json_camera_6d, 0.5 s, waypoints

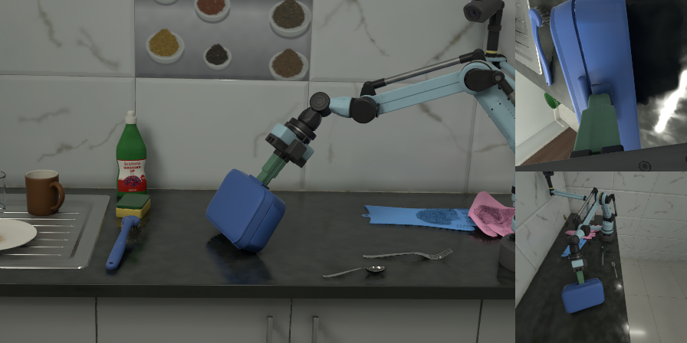R 13 18 1927, -61 79 -3, 69 55 47, 0. Camera 1565, 3 -96 -28
{"arm": {"position": [0.013, 0.018, 1.927], "rotation": [-0.387, -0.272, 0.881, 0.689, 0.550, 0.472], "gripper": 0.000}}

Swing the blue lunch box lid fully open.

{"arm": {"position": [0.007, 0.021, 1.926], "rotation": [-0.385, -0.268, 0.883, 0.693, 0.549, 0.468], "gripper": 0.013}}
